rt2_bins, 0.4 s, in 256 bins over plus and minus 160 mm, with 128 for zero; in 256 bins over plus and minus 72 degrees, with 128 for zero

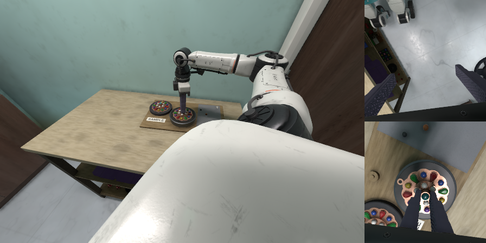R 365 -537 83, 0 0 -100, -60 80 0, 18. L 416 308 455, 0 0 -100, 0 100 0, 128. Base. Head -61 43. Camera 110 -72 485, 36 -64 -68, -87 -49 0

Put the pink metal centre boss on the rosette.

0 128 128 128 128 128 107 255 128 128 128 128 128 128 0 128 128 128 128 128
